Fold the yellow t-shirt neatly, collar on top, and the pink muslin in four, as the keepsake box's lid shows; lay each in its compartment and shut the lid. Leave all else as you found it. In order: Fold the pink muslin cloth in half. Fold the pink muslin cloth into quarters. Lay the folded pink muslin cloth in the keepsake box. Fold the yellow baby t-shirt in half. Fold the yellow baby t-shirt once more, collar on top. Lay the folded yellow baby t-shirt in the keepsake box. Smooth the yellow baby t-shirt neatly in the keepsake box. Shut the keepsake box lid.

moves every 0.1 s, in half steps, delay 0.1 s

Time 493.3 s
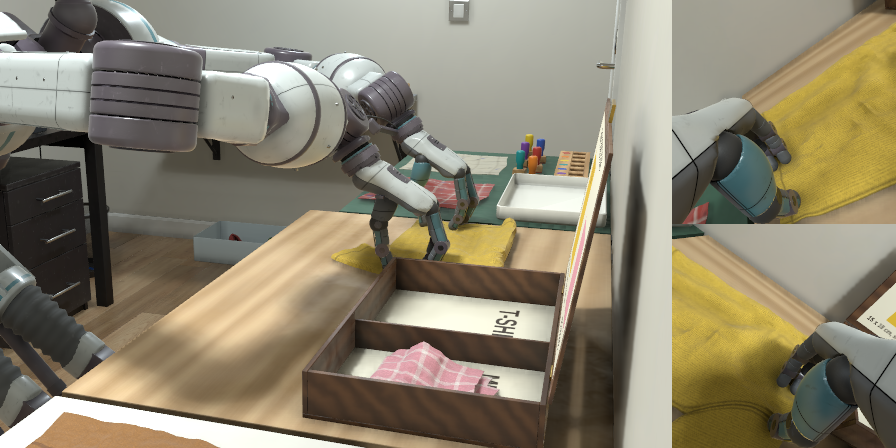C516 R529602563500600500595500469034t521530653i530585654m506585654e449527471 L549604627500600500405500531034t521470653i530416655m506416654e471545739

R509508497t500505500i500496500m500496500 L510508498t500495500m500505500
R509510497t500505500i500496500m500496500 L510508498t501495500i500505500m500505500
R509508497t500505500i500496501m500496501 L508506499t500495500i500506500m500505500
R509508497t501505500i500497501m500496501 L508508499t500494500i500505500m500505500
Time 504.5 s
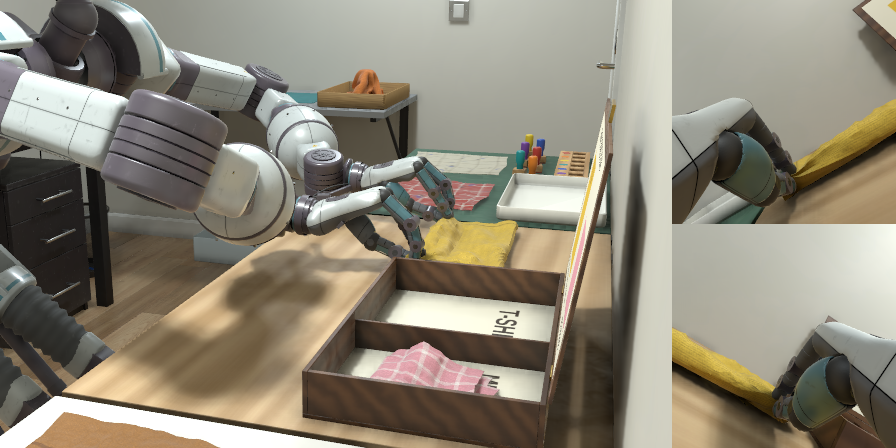C516 R531598563573565478562424481000t521548653i530564655m506562653e452542475 L550600627573565478438576519000t521453654i530435655m506439653e454558750

hold
hold
Rm501490495 L500498500t505460481i498528486
R500498500t504527488i499483492m501497497 L500496500t503471488i498518492m501503497
Rt502505497i500502498m500510500 Lt501494496i499496499m500489500
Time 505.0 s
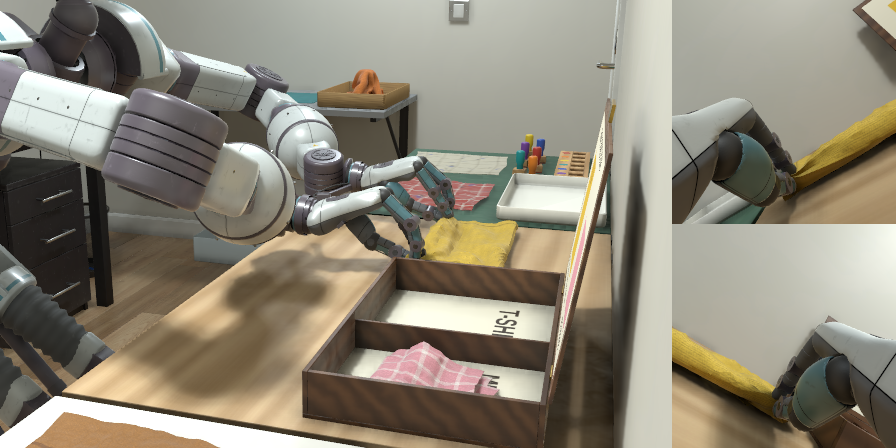C516 R531598563573565478562424481000t520548653i529564655m506562653e452542476 L550600627573565478438576519000t521453654i529435656m506439653e454558750

R499496498t501489500i501516500m500519501 L498496501t501511499i500489498m500481501
Rt502486500i502518500m500518501 L498496501t502514500i503485499m500482501
R498496501t501484501i501517500m500513501 L500494500t501517501i502484499m500486501
Rt500493501i500506500m500504501 L500496500t500507501i501492501m500495501
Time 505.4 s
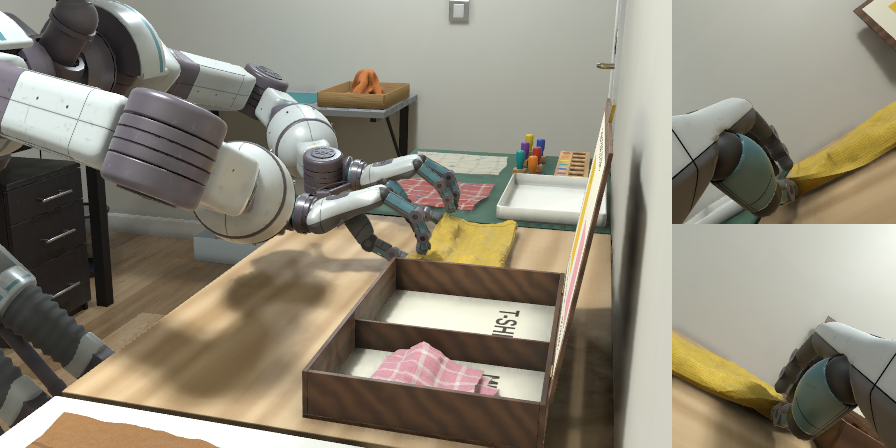C516 R531597563573565478562424480025t522536653i530581655m506581654e452542475 L550599627573565478438576519024t522464653i530420654m506419654e454557750

R500498500 L500496500
R500498500t500501500i500498500 L498496501t500499500i499502500m500501500
Lm500501500
R500498500i500499500 L500498500i500501500
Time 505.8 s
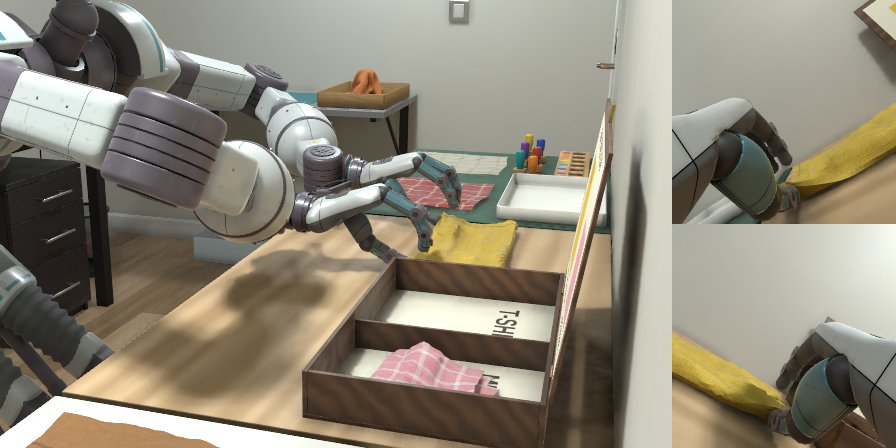C516 R531597563573565478562424480027t521535653i530582654m506582655e452541475 L550598627573565478438576519027t522466653i530419654m506418655e454557750

hold
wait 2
R494494502500498500500t500496500i500504500m500504500 L494494502500502500500t500504500i500496500m500496500
R489488504501498502500 L489488504499504503500
R484482504501496504500 L484482508500504504500m500497500
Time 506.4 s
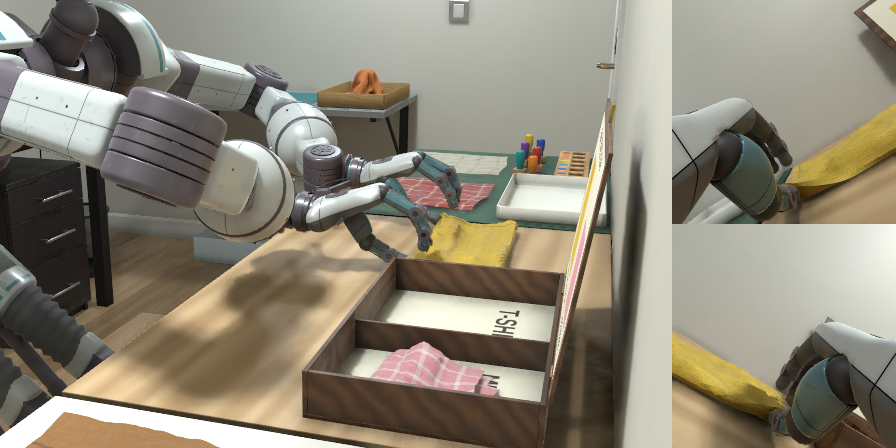C516 R530596563573565478562424481027t521534653i530582654m506582655e452541475 L550598627573565478438576520028t522466653i530418655m506418655e453557751

R482480504500496506500 L482480509502504506500t500501500
R484478504502492510500e487470481 L488478507503508509500
R488476502503490514500e481466477 L493476505505512513500
R492476501504488516500e476460470 L497474503506514515500
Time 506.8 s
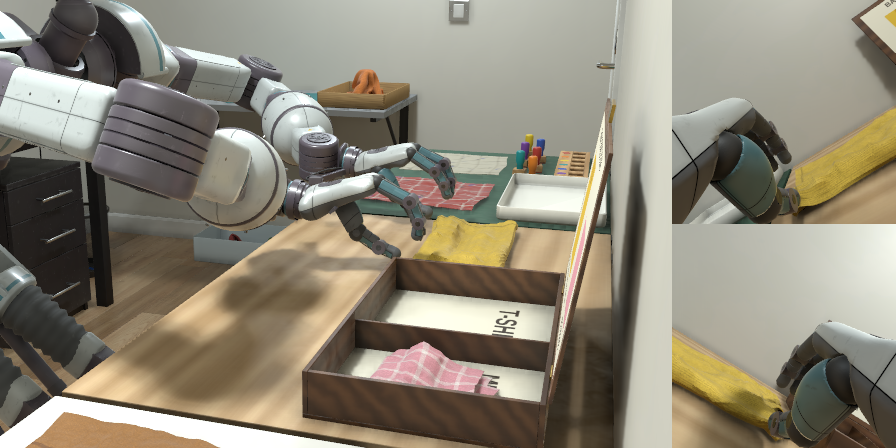C516 R527593564571568481566427483034t521531653i530585654m506586655e450538472 L546594629569568476436573523034t522470653i530415655m506415655e450552754

R495478498502486518500 L498476501508514516500
R496480500502484518500 L501478502509514518500
R497478499502484518500 L503478501508514516500
R497482499504486518500 L503482501506514517500
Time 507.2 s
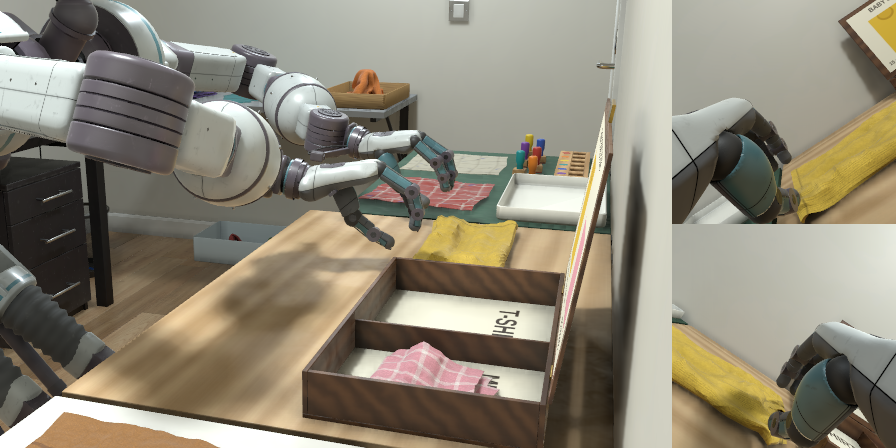C516 R525588564563577488576436488034t521531653i530585655m506586655e444530466 L546590629558577473431564533034t522470653i530415655m506415655e447545756

R499486498504488516500 L503484501506512515500
R500488500502490512500e482472485 L503488501504510511500
R502490499503492509500e486476492 L502492499503508508500
hold
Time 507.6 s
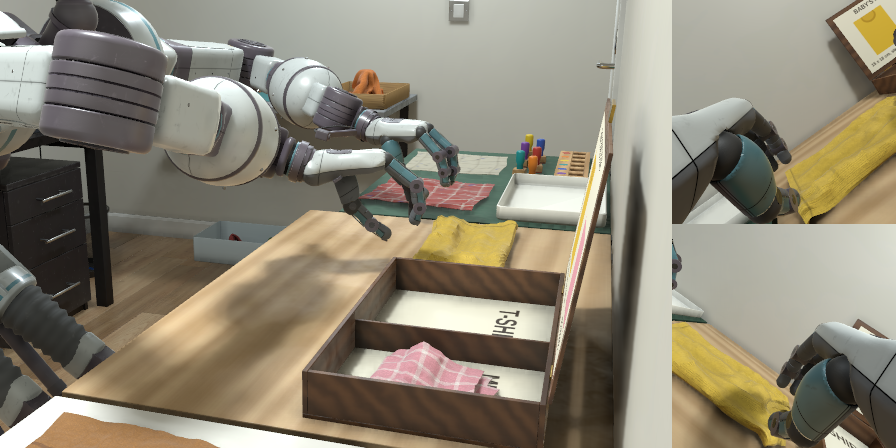C516 R525585564555583495583445494034t521531653i530585655m506586655e440524462 L546587629548583472428555542034t522470653i530415655m506415655e446542757

hold
hold
L500498500
hold
R500498500499498503500t500497500i500503500m500503500 L504498499503502501500t500504500i500496500m500496500
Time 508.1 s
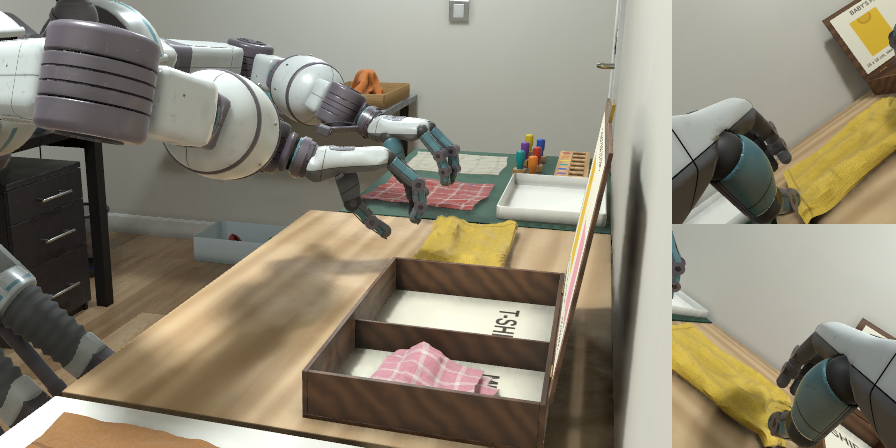C516 R525585564553584497584447495034t521531653i530585655m506586655e438522461 L546586629546584472428554544034t522470653i530415655m506415655e446541757

R500496500498492505500t500493500i500507500m500506500 L509498497503508503500t500507500i500493500m500493500
R503494501498488507500m500506500 L516494492505514507500
R503492503497482510500 L521490488507518508500
R506488504498478511500 L524488483510520509500
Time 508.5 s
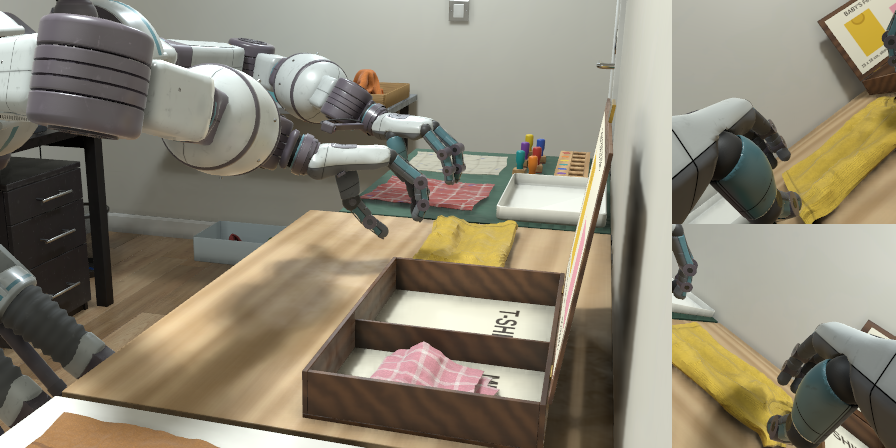C516 R525584565550586499586450501046t521525653i530592655m506591655e436519459 L548585628541587471430550550047t521476653i530408655m506408655e449541756

R507488506497476514500e479460489 L527490480512524509500e535490481
R507490506497474516500e483456494 L528490477512526509500
R508490510497472516500 L528488479510526511500
R510492509497472516500 L525492476511526513500
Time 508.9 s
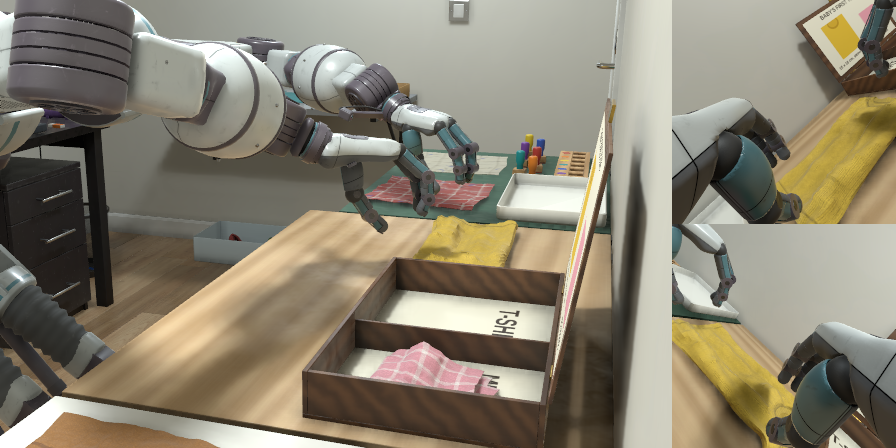C516 R526582566542591504589458516048t521524653i530592655m506592655e433513458 L552583624533590472436543564048t521476653i530408655m506408655e455539752

R509492512497474514500e495450508 L526492473512526510500
R509494512497474514500e500444517 L524496472512526510500
R509496514497474516500 L522494473512528510500
R511496513497474516500 L522496473510528511500
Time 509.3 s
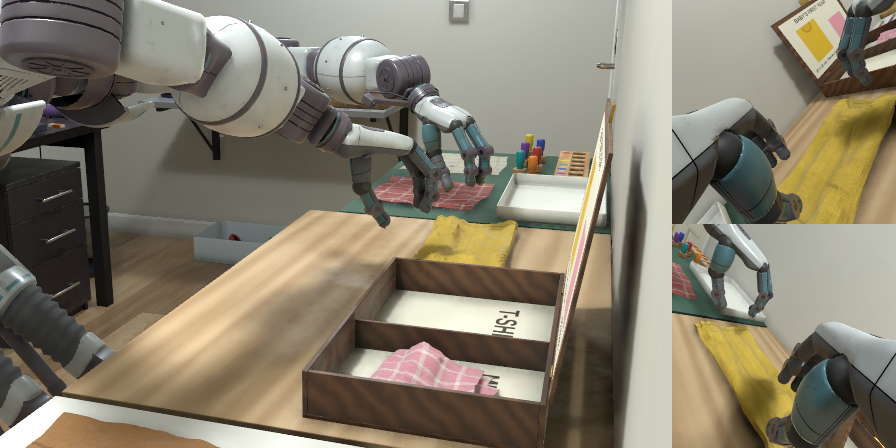C516 R527581569531595508588468535048t521524653i530592655m506592655e432503460 L557582619520595475446532578048t521476653i530408655m506408655e465539745

R512496515497472516500e511450530 L521498471510526511500
R512498515497472514500e513460529 L519500470512526509500
R513500517495472510500e517470530 L516498469510528505500
R517498517495472508500e523478532 L515498467509528501500
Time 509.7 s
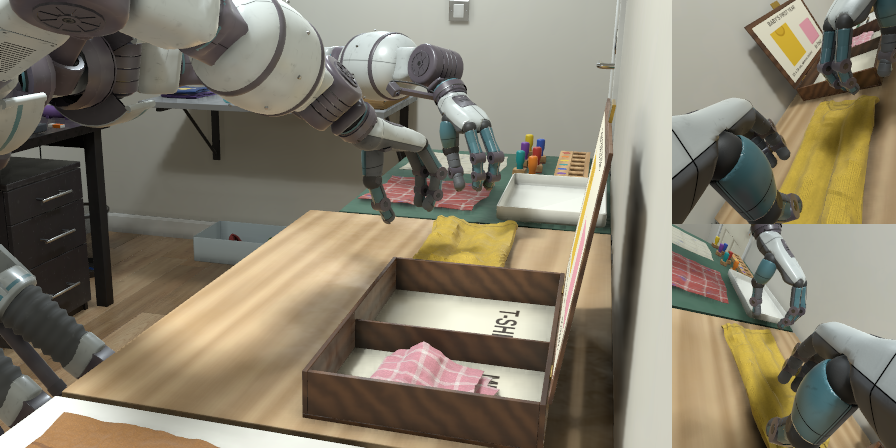C516 R529581573518598511581479555048t521524653i530592655m506592655e435490467 L561582613508598481464520591048t521476653i530408655m506408655e478540733

R521502522494472507500e527498526 L514502463509528501500
R524504525494472507500e534524522 L515506458511528500500
R527508526494470507500e535544515 L516506456511530500500
R529508528493470505500 L513506455509530501500
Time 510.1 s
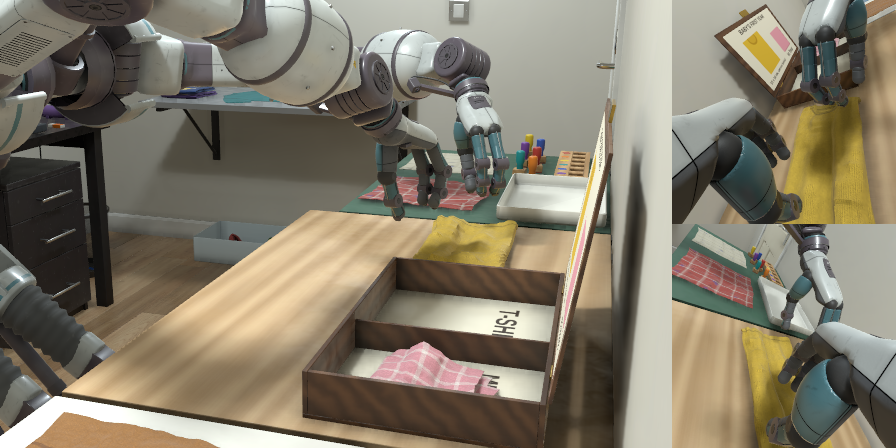C516 R533581577511599508569486571048t521524653i530592655m506592655e442494472 L564582605504599486483514598048t521476653i530408655m506408655e488541721

R529508528493470505500 L511510455509528501500e542498435
R528508530493470505500 L509510456509528501500e540494434
R526512529493470505500 L508510457509528501500
R525514527493470505500 L504512460511528500500
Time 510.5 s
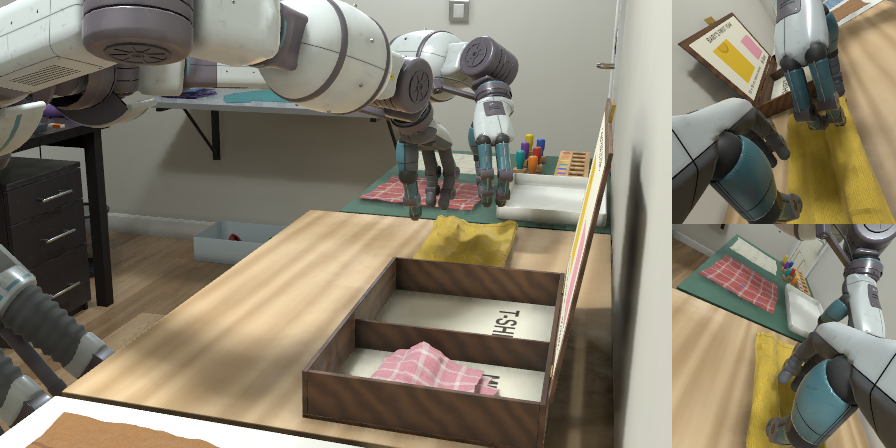C516 R539583583506600505553493585048t521524653i530592655m506592655e451507477 L566584596501600492505508600048t521476653i530408655m506408655e497541707

R524514525494470507500 L503514463510530498500
R517516524494474507500 L501516468508528499500
R512520521495478504500e531526538 L499520473507522502500
R509524518496484501500 L496526478506516500500
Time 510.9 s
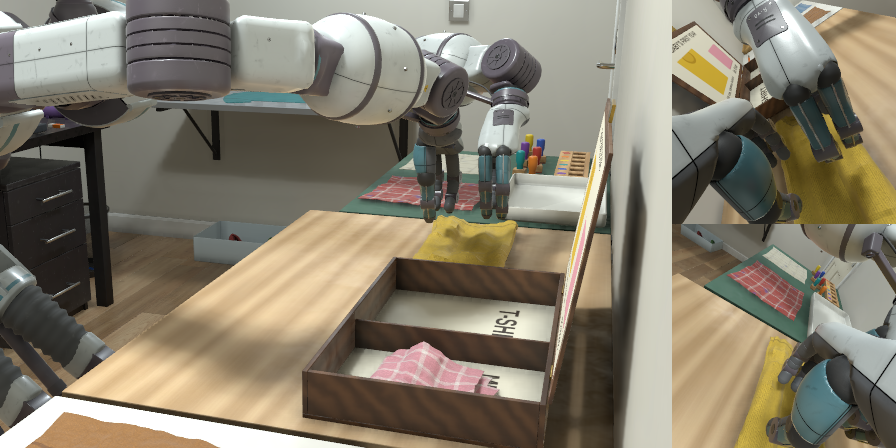C516 R543586587501600502536498593048t521524653i530592655m506592655e457514483 L567587589500600498523502597048t521476653i530408655m506408655e501541697

R506534515 L496534482e506508481
R502540510 L496538489e502510493
R500536506 L497534492e500514496
R501524504 L498526494e499512498
